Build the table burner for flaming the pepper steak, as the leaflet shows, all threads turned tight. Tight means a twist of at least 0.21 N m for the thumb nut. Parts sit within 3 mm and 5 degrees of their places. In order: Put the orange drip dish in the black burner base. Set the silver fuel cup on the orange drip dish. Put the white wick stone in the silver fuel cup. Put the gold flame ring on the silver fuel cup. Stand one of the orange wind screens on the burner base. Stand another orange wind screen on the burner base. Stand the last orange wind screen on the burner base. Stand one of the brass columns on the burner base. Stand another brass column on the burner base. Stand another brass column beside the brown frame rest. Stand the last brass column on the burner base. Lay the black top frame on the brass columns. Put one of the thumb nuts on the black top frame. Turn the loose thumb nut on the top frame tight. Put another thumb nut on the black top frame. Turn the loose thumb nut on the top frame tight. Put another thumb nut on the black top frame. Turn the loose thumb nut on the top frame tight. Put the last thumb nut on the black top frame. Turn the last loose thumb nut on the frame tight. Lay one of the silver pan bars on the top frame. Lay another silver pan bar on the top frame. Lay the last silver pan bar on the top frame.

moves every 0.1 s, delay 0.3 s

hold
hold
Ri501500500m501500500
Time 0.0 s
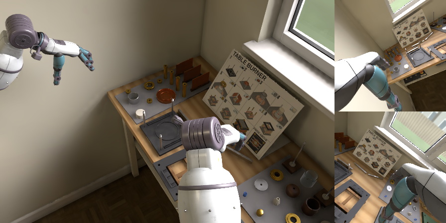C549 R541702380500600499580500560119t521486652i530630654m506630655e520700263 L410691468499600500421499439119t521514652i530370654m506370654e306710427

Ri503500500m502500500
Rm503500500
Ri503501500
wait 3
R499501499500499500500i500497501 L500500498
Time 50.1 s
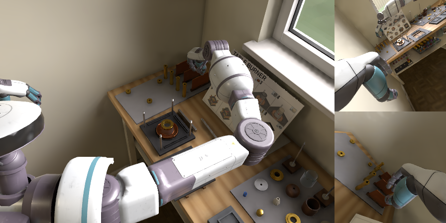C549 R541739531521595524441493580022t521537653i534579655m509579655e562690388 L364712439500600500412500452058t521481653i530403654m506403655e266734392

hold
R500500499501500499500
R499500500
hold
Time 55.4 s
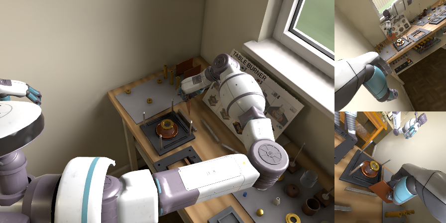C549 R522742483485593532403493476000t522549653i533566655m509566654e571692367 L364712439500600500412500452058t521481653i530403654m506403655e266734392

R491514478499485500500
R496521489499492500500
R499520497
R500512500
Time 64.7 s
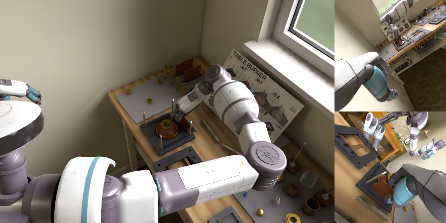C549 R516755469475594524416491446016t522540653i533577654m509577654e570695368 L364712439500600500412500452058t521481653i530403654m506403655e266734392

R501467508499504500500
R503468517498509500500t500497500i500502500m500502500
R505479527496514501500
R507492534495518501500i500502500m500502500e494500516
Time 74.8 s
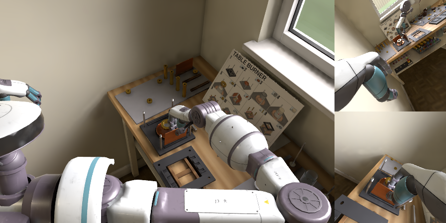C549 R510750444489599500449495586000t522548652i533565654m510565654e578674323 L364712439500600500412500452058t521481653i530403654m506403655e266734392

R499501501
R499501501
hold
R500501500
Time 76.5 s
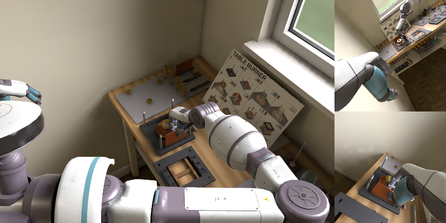C549 R510754444495600502449495586000t522548652i533565654m510565654e578675324 L364712439500600500412500452058t521481653i530403654m506403655e266734392

hold
hold
R500501499t502522492i497493497m496488494
R500500499t501515494i498496498m496491495
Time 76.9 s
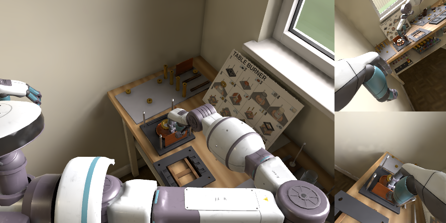C549 R510755444497600504449495586000t523548652i534565654m512565654e578674323 L364712439500600500412500452058t521481653i530403654m506403655e266734392

Rt501511496i499498499m497493497
Rt501507498i500498499m499495498
Rt501503500i500499500m500498500
Rt500501500i500499500m501500500
Rt500500499i499500500m501501500
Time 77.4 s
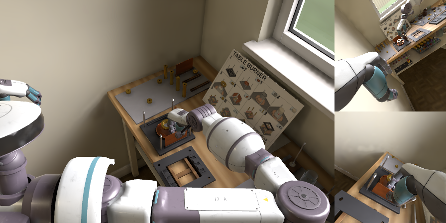C549 R510755443497600504448495586000t522547652i534566654m509565654e578674323 L364712439500600500412500452058t521481653i530403654m506403655e266734392

Rt500501499m501500499
hold
Rt500499500i500502500m500502500
Rt500495500i501508500m500507500
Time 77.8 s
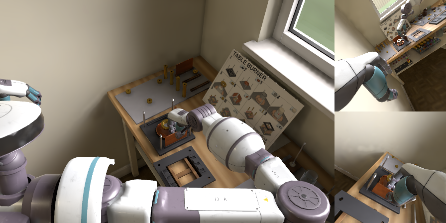C549 R510755443497600504449495586001t522545652i533567654m511567654e578674323 L364712439500600500412500452058t521481653i530403654m506403655e266734392

Rt500491500i501513500m500512499
Rt500493501i500508500m499509500
Rt499497501m498504501
Rt499501500i500499500
hold
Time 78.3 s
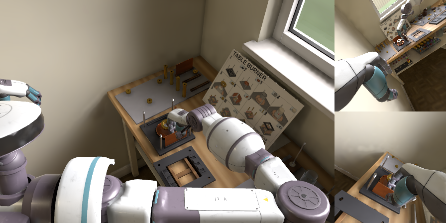C549 R510755443497600504449495586016t522539653i534576654m511575653e578674323 L364712439500600500412500452058t521481653i530403654m506403655e266734392

hold
hold
hold
R501500499m500498500
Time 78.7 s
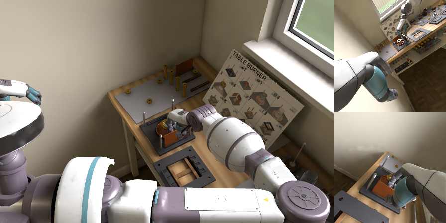C549 R510755443497600504449495586018t521539653i534577654m509577655e578674323 L364712439500600500412500452058t521481653i530403654m506403655e266734392

Rt500503501i500496501m500494500
hold
Rt500504500i500495500m500495499
Rt500502499m500499499
Rt500504499i499497499m500498499
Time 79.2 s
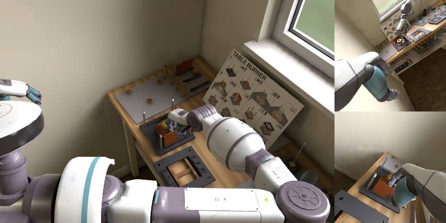C549 R510755443497600504449495586014t521540653i534575655m509574655e578674323 L364712439500600500412500452058t521481653i530403654m506403655e266734392

Rt500501500i500499500m500500501
Rt500499500m500501500
Rt500502500i500498500m500499500
Rt500501500i500499500m500499500
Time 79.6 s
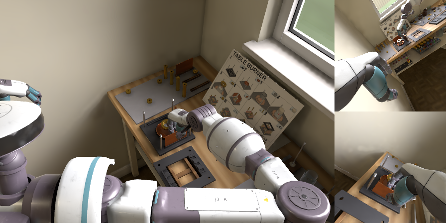C549 R510755443497600504449495586005t521544653i533570654m509570654e578674323 L364712439500600500412500452058t521481653i530403654m506403655e266734392

Rt500501500
Rt500502499i500499499m500499499
Rt500498500i500503500m500503500
Rt500494500i500507500m500507500
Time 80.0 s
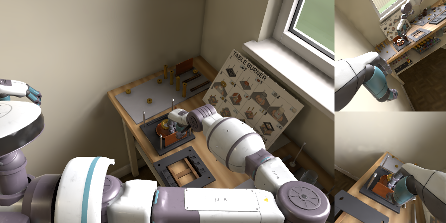C549 R510755443497600504449495586004t522545653i534569655m509570654e578674323 L364712439500600500412500452058t521481653i530403654m506403655e266734392

hold
hold
Ri500502500
hold
hold
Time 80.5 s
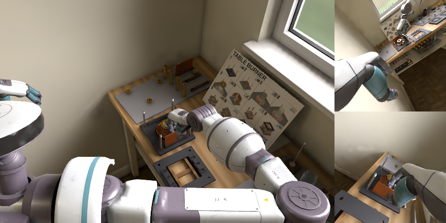C549 R510755443497600504449495586015t521540653i534575654m509576654e578674323 L364712439500600500412500452058t521481653i530403654m506403655e266734392

hold
hold
hold
Ri500499500m500499500
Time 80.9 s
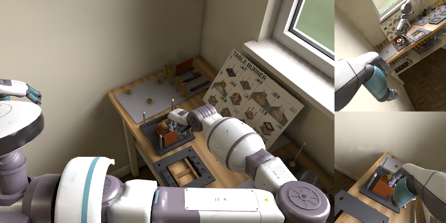C549 R510755443497600504449495586016t522540653i534577654m509576654e578674323 L364712439500600500412500452058t521481653i530403654m506403655e266734392

Rt500503500i500496500m500495500
R500500499
Ri500495500m500495500
Rt500503501
hold
Rt500501500
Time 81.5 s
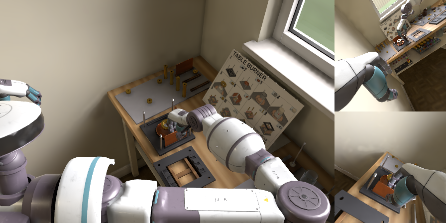C549 R510755443497600504449495586009t522542653i534573655m509572654e578674323 L364712439500600500412500452058t521481653i530403654m506403655e266734392

Rt500503499i500498500m500498500
Rt500502500i500499500m500500501
Rm500501500
Rt499498500i500503500m500503500
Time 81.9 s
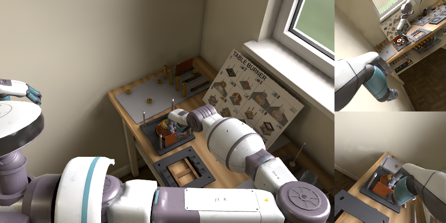C549 R510755443497600504449495586005t522545653i534570655m509570654e578674323 L364712439500600500412500452058t521481653i530403654m506403655e266734392

Rt499494500i500507500m500506500
Rm500506500
hold
Rt500498500
hold
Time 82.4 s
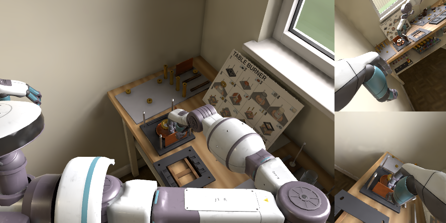C549 R510755443497600504449495586011t521542653i534574654m509574655e578674323 L364712439500600500412500452058t521481653i530403654m506403655e266734392

hold
hold
hold
hold
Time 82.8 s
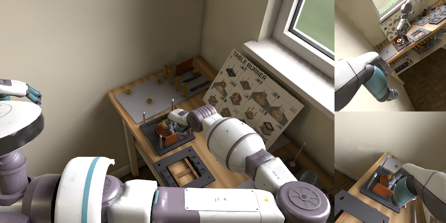C549 R510755443497600504449495586016t521540653i534576655m509577655e578674323 L364712439500600500412500452058t521481653i530403654m506403655e266734392

R500500501
Rt500502500i500499500m500498500
Rt500505500i500495500m500495500
Rm500495500
Rt500504500i500495500m500496500
Rt501503499i500499499m500498499
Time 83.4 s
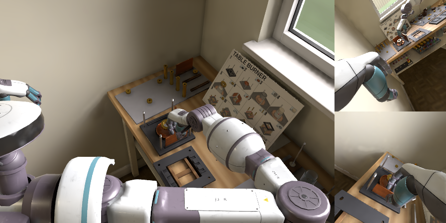C549 R510755443497600504449495586013t521541653i534575655m509575655e578674323 L364712439500600500412500452058t521481653i530403654m506403655e266734392

Rt500501500i500499500m500499500
Rt500501500i500499500m500499500
Rt500502500m500499500
hold
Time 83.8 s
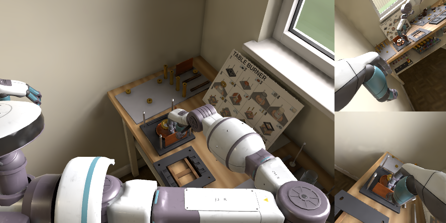C549 R510755443497600504449495586005t522546653i534571654m509571654e578674323 L364712439500600500412500452058t521481653i530403654m506403655e266734392

Rt500499500i500501500m500501500
Rt500495500i500504500m500504500
Rt500493500i500506500m500506500
Rt500494500m500505500
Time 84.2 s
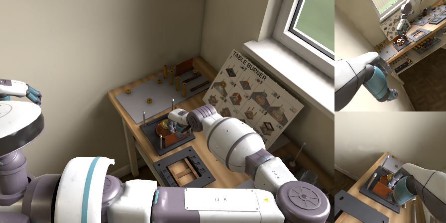C549 R510755443497600504449495586003t522547653i534570654m509570654e578674323 L364712439500600500412500452058t521481653i530403654m506403655e266734392

Ri500503500m500503500
hold
hold
hold
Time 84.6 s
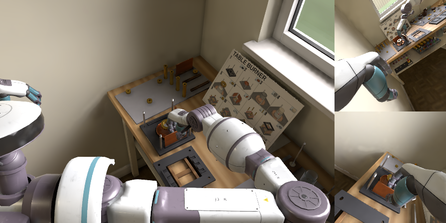C549 R510755443497600504449495586016t521540653i534576654m509576654e578674323 L364712439500600500412500452058t521481653i530403654m506403655e266734392

hold
hold
hold
R500488500
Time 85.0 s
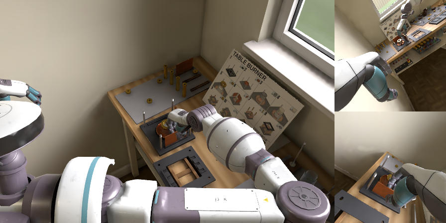C549 R510755443497600504449495586016t521540653i534576654m509576654e578674323 L364712439500600500412500452058t521481653i530403654m506403655e266734392

R500475501e500501495
R500461508
R501458518501499499500t500497500i500503500m500502500
R503469535502499497500m500503500
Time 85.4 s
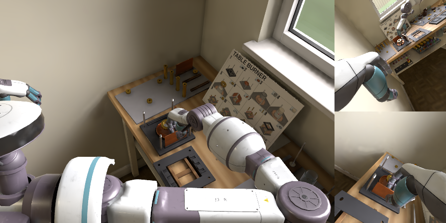C549 R510750443497600504449495586016t521540653i534576654m509576654e578674322 L364712439500600500412500452058t521481653i530403654m506403655e266734392

R505486550502500496500
R505498558502500496500
R506500560503500496500
R506499558504499496500
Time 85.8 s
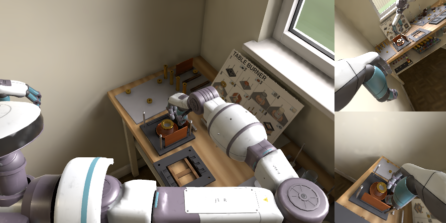C549 R511738455500600506448495585022t521537653i534579654m509579654e578676331 L364712438500600500412500452058t521481653i530403654m506403655e266734392

R506499557504499496500
R506499558504500495500e490507549
R506500559504500495500
R506499559504500495500
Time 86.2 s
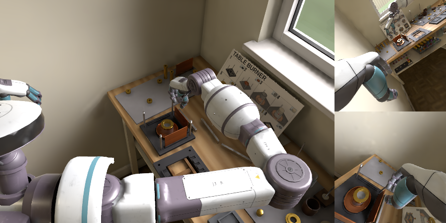C549 R514738479504599509447494584022t521537653i534579654m509579654e576682351 L364712439500600500412500452058t521481653i530403654m506403655e266734392

R506501558504500496500
R506500558505500495500
R506500558505499495500e481504544
R506500559504499495500e478502545
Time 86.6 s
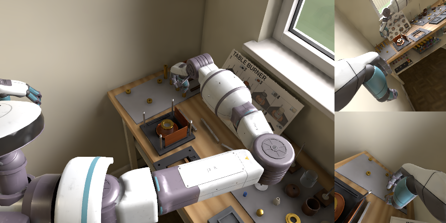C549 R517737505510599514446494584022t521537653i534579654m509579654e570684371 L364712439500600500412500452058t521481653i530403654m506403655e266734392

R506500559504500495500e476503545
R506500559504500495500e473504545
R506500558504500495500e471504544
R506499559505500495500e468503544
